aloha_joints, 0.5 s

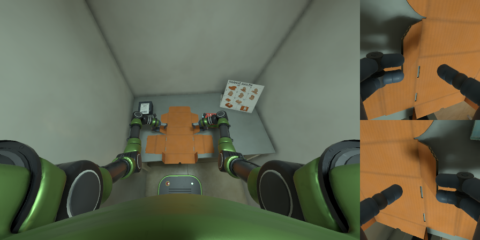R joints 9 15 62 61 -92 73, 531 -143 848, 0 39 -92, 0 -92 -39, 40, tips 0 -30 130, 12 27 129, -12 27 129. L joints 10 14 63 61 -92 74, 529 146 849, 1 -39 -92, 0 -92 39, 40, tips 0 30 130, 12 -27 129, -12 -27 129. Torso joints 755. Base. Head 0 60. Camera 98 0 1744, 50 0 -87, 0 -100 0
[0.171, 0.247, 1.091, 1.072, -1.605, 1.283, 0.32, 0.000, 0.030, 0.130, 0.012, -0.027, 0.129, -0.012, -0.027, 0.129, 0.163, 0.256, 1.078, 1.072, -1.600, 1.282, 0.32, 0.000, -0.030, 0.130, 0.012, 0.027, 0.129, -0.012, 0.027, 0.129, 0.755, 0.000, 0.000, 0.000, -0.001, 1.047]

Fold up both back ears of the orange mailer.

[0.059, 0.264, 0.992, 1.212, -1.508, 1.257, 0.31, 0.000, 0.031, 0.130, 0.012, -0.027, 0.131, -0.012, -0.027, 0.131, 0.049, 0.270, 0.986, 1.207, -1.508, 1.254, 0.32, 0.000, -0.031, 0.130, 0.012, 0.027, 0.131, -0.012, 0.027, 0.131, 0.755, 0.000, 0.000, 0.000, -0.002, 1.047]
